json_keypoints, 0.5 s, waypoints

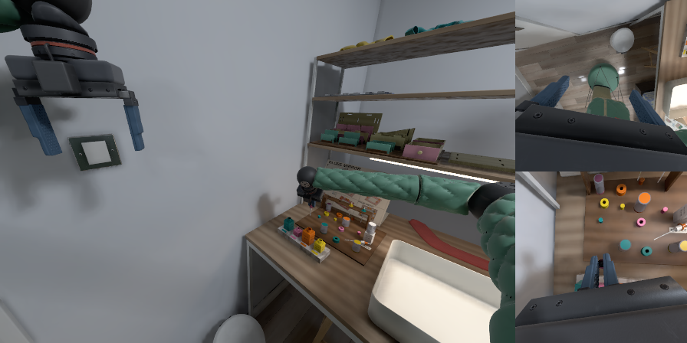R 790 -490 171, 30 -40 -87, -79 -61 0, 9. L 498 153 563, 0 0 -100, 0 -100 0, 110. Base. Camera 151 -28 624, 90 -26 -35, -27 -96 0
{"right": {"points": [753.2, -442.3, 274.8, 801.3, -481.0, 170.9, 778.0, -499.0, 171.0]}, "left": {"points": [498.4, 152.3, 683.0, 498.2, 87.6, 562.8, 498.1, 217.6, 563.1]}, "base": [0.0, 0.0, 0.000]}

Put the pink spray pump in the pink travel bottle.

{"right": {"points": [723.2, -362.5, 245.9, 770.1, -402.3, 142.1, 749.9, -418.0, 142.1]}, "left": {"points": [498.2, 152.9, 682.8, 498.1, 88.0, 562.7, 498.1, 218.0, 562.9]}}
